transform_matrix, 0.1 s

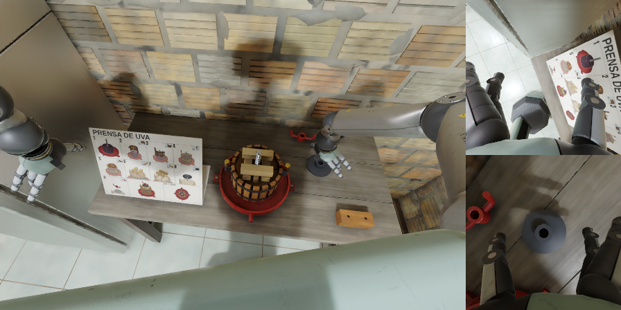R 560 -478 83, 21 -38 -90, -86 -50 1, 126, tips 0 -76 145, 23 103 129, 0 74 147, -23 101 130. L 503 438 332, 26 33 -91, 77 -64 0, 126, tips 0 76 145, 23 -102 129, 0 -74 146, -23 -101 130. Base. Camera 125 -10 870, 54 -8 -84, -15 -99 0
right matrix: 0.455 -0.864 0.214 0.560 -0.775 -0.503 -0.384 -0.478 0.439 0.009 -0.898 0.083; gripper: 0.126; thumb: 0.000 -0.076 0.145; index: 0.023 0.103 0.129; middle: 0.000 0.074 0.147; ring: -0.023 0.101 0.130
left matrix: 0.578 0.772 0.265 0.503 0.699 -0.635 0.328 0.438 0.421 -0.004 -0.907 0.332; gripper: 0.126; thumb: 0.000 0.076 0.145; index: 0.023 -0.102 0.129; middle: 0.000 -0.074 0.146; ring: -0.023 -0.101 0.130
base: 0.000 0.000 0.000

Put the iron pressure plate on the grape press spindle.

right matrix: 0.454 -0.865 0.215 0.560 -0.775 -0.502 -0.383 -0.477 0.439 0.007 -0.898 0.071; thumb: 0.000 -0.073 0.145; middle: 0.000 0.071 0.147; ring: -0.023 0.102 0.129
left matrix: 0.578 0.772 0.265 0.504 0.699 -0.635 0.328 0.438 0.421 -0.005 -0.907 0.332; middle: 0.000 -0.074 0.147; ring: -0.023 -0.102 0.129
base: 0.000 0.000 0.001
